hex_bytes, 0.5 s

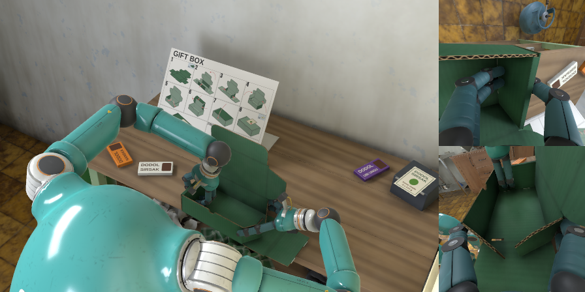R 100 1225 1110, -81 40 42, 50 12 86, 126, tips 0 -81 142, 12 78 144, -12 77 145. L -77 1229 1207, -31 92 23, -76 -39 53, 25, tips 0 22 145, 12 -20 145, -12 -20 146. Base. Camera 2032, 0 65 76, 100 0 0

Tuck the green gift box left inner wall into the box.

8008008008008008000008008008008008108008008177F9804840802800800800FFF8007D67EF80080D80580081580B800800800
